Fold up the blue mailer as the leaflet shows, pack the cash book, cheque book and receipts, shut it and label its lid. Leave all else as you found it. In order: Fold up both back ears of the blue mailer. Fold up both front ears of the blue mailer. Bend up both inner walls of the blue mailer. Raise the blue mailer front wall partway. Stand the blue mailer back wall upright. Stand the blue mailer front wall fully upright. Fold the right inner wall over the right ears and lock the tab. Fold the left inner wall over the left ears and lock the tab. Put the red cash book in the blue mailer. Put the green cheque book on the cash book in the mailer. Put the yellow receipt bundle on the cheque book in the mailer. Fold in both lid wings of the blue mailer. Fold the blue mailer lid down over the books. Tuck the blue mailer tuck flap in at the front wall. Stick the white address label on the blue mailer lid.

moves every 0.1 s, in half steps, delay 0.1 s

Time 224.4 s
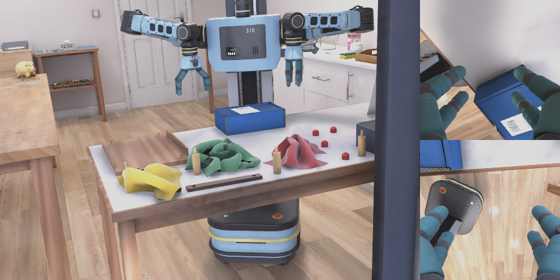C516 R475585728501600499404501473100t519442631i519558631m481558631r481443631e417521778 L575581715500600500475500403056t519535631i519464631m481464631r481536631e646532744

R425500533
R465500517
hold
hold
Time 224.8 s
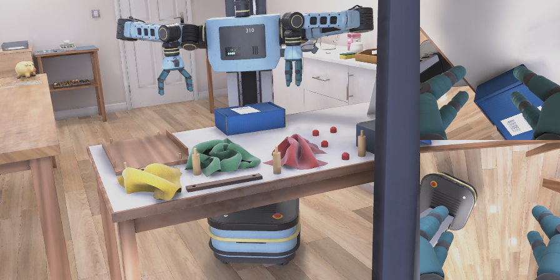C516 R460585734501600500404501473100t519442631i519558631m481558631r481443631e411527792 L575581715500600500475500403056t519535631i519464631m481464631r481536631e646532744

R499500502
hold
hold
hold
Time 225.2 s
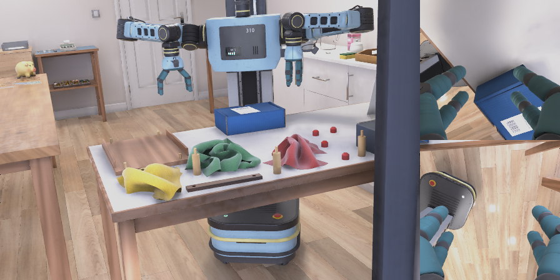C516 R460585734500600500404500473100t519442631i519558631m481558631r481442631e410527793 L575581715500600500475500403056t519535631i519464631m481464631r481536631e646532744

hold
hold
hold
hold
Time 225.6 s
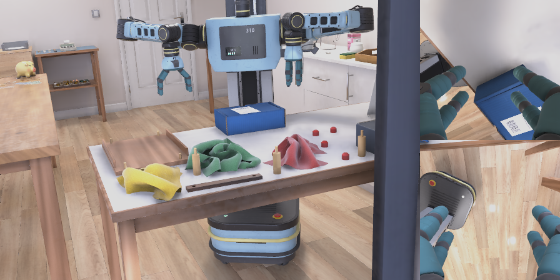C516 R460585734500600500404500473100t519442631i519558631m481558631r481442631e410527792 L575581715500600500475500403056t519535631i519464631m481464631r481536631e646532744

hold
hold
hold
hold
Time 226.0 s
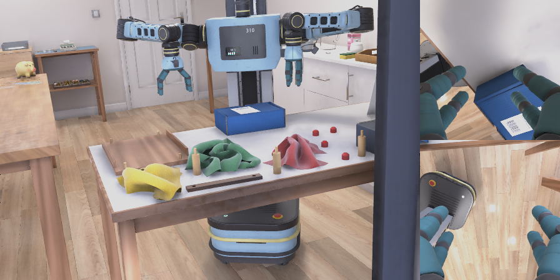C516 R460585734500600500404500473100t519442631i519558631m481558631r481442631e410527792 L575581715500600500475500403056t519535631i519464631m481464631r481536631e646532744

done
